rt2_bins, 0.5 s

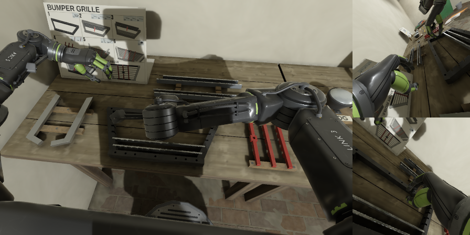R 401 76 93, 13 -2 -99, 99 4 13, 11, tips 15 34 124, 24 60 125, 6 60 125, -10 40 65, -21 39 60. L 547 339 117, 6 -42 -91, -15 89 -42, 39, tips 15 -20 124, 24 -74 125, 7 -74 125, -10 -40 66, -22 -39 59. Base. Head 6 55. Camera 95 11 546, 57 6 -82, 11 -99 0

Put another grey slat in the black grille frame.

0 215 92 124 129 122 126 225 128 128 128 128 128 128 128 128 128 128 128 128 128 128 128 128 128 128 128 128 128 152 128 128 128 128 128 128 128 128 128 128 128 128 128 128 128 128 128 128 128 128
